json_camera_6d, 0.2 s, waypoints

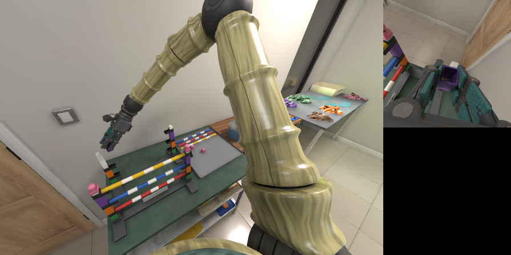R -399 77 609, -56 82 6, -60 -46 65, 26. Base. Camera 744, 0 -82 -57
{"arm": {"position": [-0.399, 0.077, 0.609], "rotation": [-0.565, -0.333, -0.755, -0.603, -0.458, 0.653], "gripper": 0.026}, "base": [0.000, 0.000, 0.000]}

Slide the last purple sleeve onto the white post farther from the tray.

{"arm": {"position": [-0.437, 0.073, 0.591], "rotation": [-0.568, -0.335, -0.752, -0.597, -0.461, 0.656], "gripper": 0.018}, "base": [0.000, 0.000, 0.000]}
